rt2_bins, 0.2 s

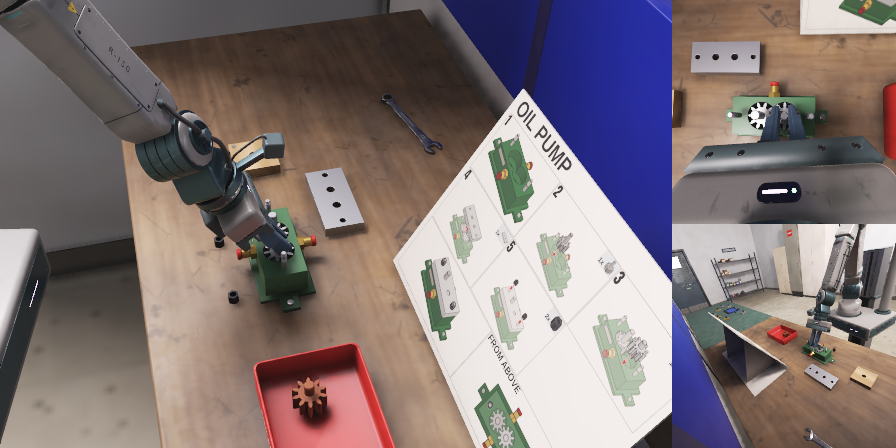R 509 151 57, 49 16 -86, 31 -95 0, 11. Camera 551 -626 830, 3 72 -69, 100 -4 1

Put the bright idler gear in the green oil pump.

0 128 128 128 128 128 128 206
